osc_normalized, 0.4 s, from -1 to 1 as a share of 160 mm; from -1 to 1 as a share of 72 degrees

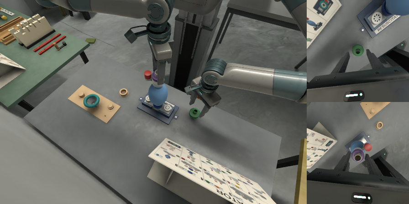R 431 60 271, 0 0 -100, -70 -71 0, 59. L 372 245 78, 0 0 -100, -50 -87 0, 68. Base. Camera 767 260 713, -43 -29 -86, -53 85 -2

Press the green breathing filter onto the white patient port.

[0.000, 0.003, 0.018, 0.000, 0.000, 0.000, 0.08, -0.006, 0.001, -0.202, 0.000, 0.000, 0.000, -0.06, 0.000, 0.000, 0.000]
